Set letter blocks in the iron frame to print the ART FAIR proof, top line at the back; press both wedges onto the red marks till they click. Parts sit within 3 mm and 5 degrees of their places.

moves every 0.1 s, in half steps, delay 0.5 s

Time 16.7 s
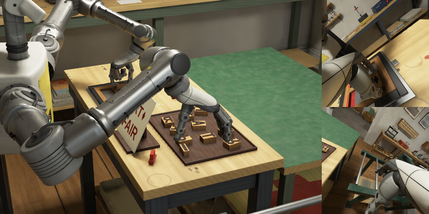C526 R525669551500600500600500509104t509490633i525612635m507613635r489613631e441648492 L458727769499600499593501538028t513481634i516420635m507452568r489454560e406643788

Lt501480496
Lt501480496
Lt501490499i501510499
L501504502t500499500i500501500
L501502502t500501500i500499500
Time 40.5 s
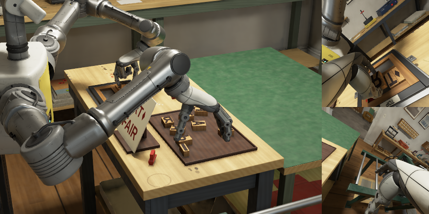C526 R525669551500600500600500509104t509490633i525612635m507613635r489613631e441648492 L464720755493600496592508538029t513481634i516421635m507452568r489454560e415645787

Lt501479496
L499500498t501479496
Lt501479496
Lt501479496
Lt501479496
Lt501479496
Lt501479496
L497506499498500501500t501479496
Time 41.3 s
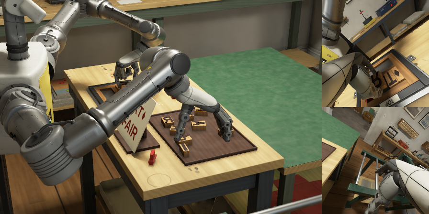C526 R525669551500600500600500509104t509490633i525612635m507613635r489613631e441648492 L464720755493600497592507537029t513481634i516421635m507452568r489454560e415645787

L497514499t501479496
L498518501t501479496
L500514500t501479496
L499510498t501479496
L497506499t501479496
L500504500t500479496
L501504502t500479496
L501504502t500479496
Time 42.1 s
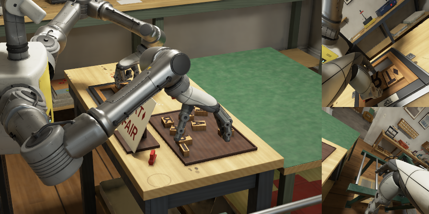C526 R525669551500600500600500509104t509490633i525612635m507613635r489613631e441648492 L464723755492600496592508537029t513481634i516421635m507452568r489454560e416646787

L498504501501500497500t500479496
L495504503502500492500t500479496
L492506502505500488500t500480496i503521495
L492506502504500491500t500480496
L495504503503500494500t500479496
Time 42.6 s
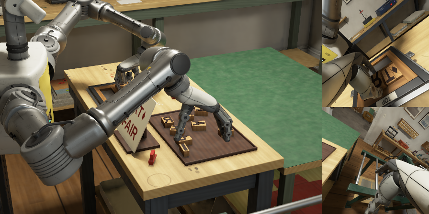C526 R525669551500600500600500509104t509490633i525612635m507613635r489613631e441648492 L464725755492600496592508537029t513481634i516421635m507452568r489454560e417647787

L496504502t500479496
L498504501t500479496
Lt500479496
L498502501t500480496
Lt500480496
